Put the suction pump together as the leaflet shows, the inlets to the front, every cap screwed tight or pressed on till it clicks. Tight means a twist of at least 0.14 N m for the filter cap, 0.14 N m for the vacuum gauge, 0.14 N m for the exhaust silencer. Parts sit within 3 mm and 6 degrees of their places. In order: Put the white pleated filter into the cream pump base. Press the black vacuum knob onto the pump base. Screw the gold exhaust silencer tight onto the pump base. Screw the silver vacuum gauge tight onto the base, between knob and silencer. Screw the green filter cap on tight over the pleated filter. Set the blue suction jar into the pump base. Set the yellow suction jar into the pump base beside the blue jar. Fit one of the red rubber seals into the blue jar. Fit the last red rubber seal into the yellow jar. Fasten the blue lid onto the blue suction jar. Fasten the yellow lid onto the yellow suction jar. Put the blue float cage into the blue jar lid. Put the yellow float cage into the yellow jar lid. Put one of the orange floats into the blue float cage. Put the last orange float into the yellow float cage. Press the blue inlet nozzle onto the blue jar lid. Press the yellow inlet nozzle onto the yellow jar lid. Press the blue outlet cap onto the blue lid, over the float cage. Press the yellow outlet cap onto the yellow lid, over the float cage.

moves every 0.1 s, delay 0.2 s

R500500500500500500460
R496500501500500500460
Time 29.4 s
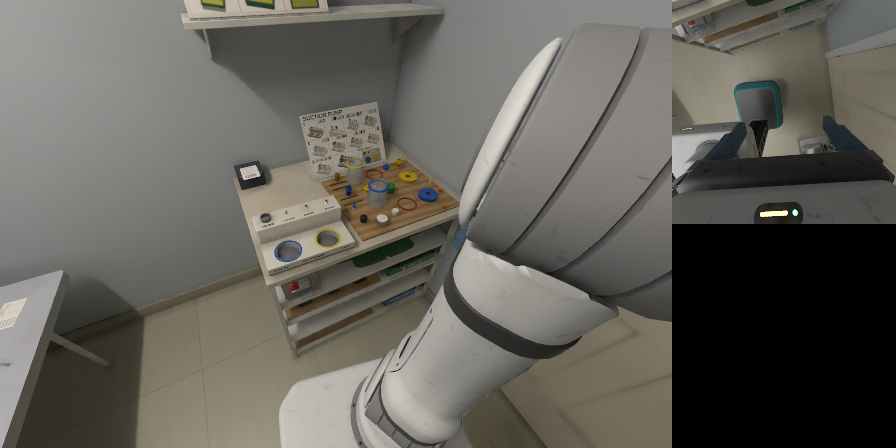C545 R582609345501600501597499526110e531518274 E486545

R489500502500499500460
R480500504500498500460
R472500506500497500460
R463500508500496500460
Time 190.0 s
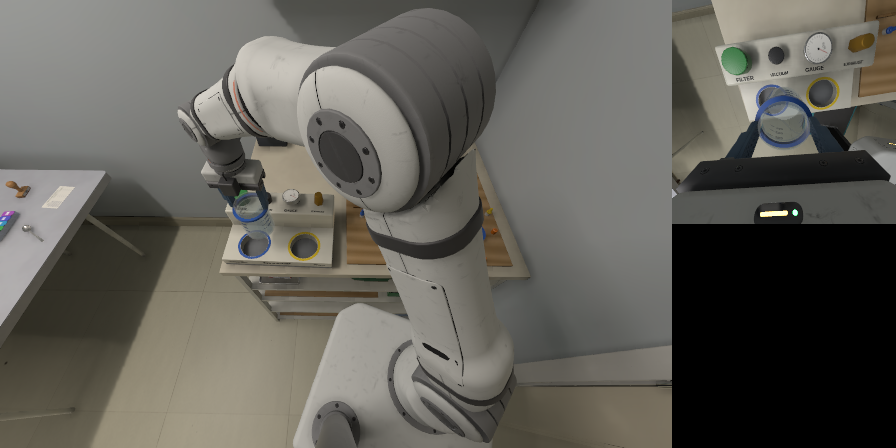C557 R446628342500600500600500492070e510528287 E520557

R489520497
R494513498
R498507499
R500502500
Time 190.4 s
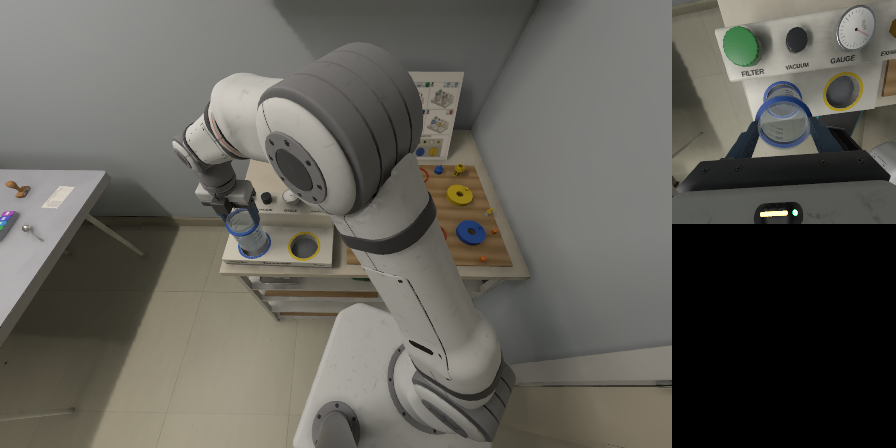C557 R439639340500600500600500492070e502534290 E520557

hold
R500499500
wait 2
R500501500
R500503500
R500505500
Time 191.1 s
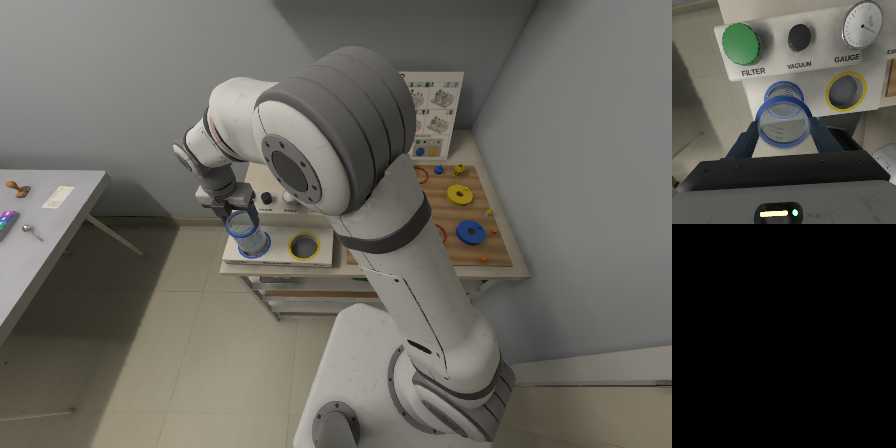C557 R439640340500600500600500492070e501535290 E520557

R500505501
R501505501
R501505500
R500505499
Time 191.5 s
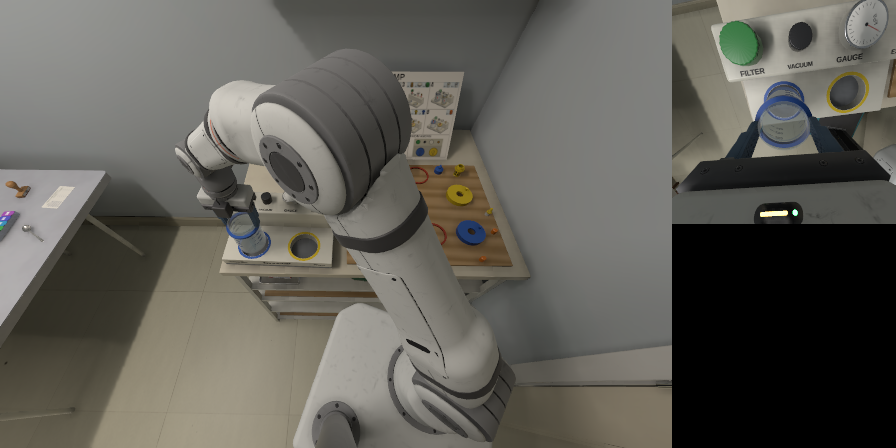C557 R439643340500600500600500492070e500535291 E520557

R500505499
R500505500
R500505500
R500505500
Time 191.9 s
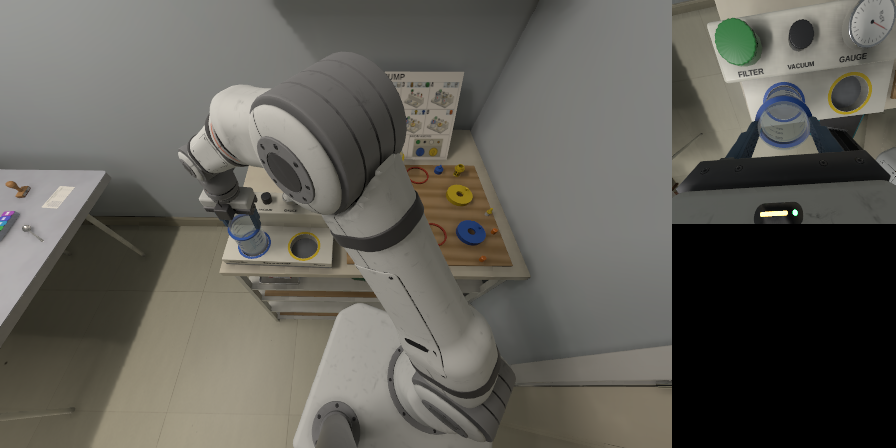C557 R439645340500600500600500492070e500536291 E520557

R500505500
R500505500
R501505500
R501505500
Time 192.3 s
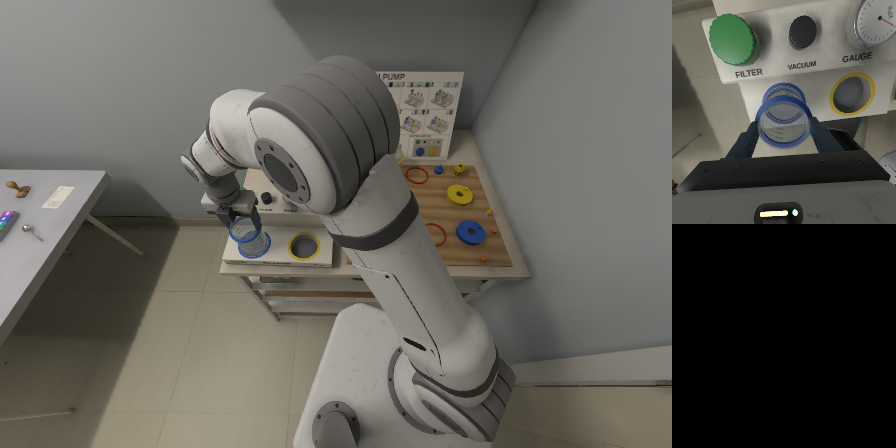C557 R439647340500600500600500492070e499537292 E520557

R500505500
R500505500
R500505500
R500505500
